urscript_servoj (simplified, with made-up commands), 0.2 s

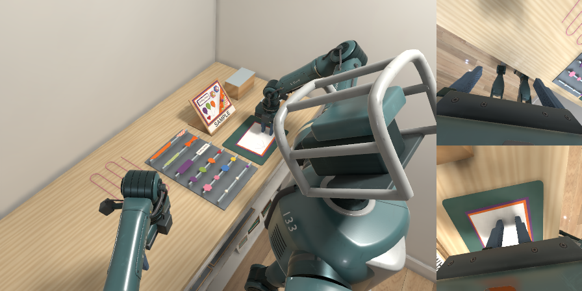R joints 17 111 -61 101 -74 48 -84, 236 -588 12, -3 -2 -100, -96 27 3, 26. L joints 101 35 -83 109 -77 100 -104, 402 110 229, 0 0 -100, 0 -100 0, 110. Torso joints 421. Base. Camera 173 421 920, 18 -68 -71, -96 -29 2
right: servoj([0.2979, 1.9414, -1.0725, 1.7621, -1.2930, 0.8292, -1.4657])
right: rq_move(196)
left: servoj([1.7594, 0.6126, -1.4431, 1.9019, -1.3452, 1.7406, -1.8232])
left: rq_move(0)
set_torso([0.421])
set_base([0.000, 0.000, 0.0000])

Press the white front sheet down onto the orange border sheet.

right: servoj([0.3059, 1.9521, -1.1111, 1.7819, -1.2985, 0.7539, -1.4634])
right: rq_move(195)
left: servoj([1.7595, 0.6081, -1.4441, 1.8985, -1.3456, 1.7414, -1.8222])
